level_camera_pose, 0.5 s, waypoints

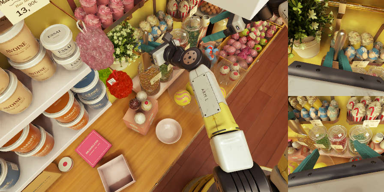R 230 576 610, -68 67 31, 41 0 91, 110. L -45 558 528, -63 38 68, 76 8 65, 16. Camera 934, -8 88 46, 100 9 0
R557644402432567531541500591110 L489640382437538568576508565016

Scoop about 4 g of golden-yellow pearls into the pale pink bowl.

L489647378436516575576501565000
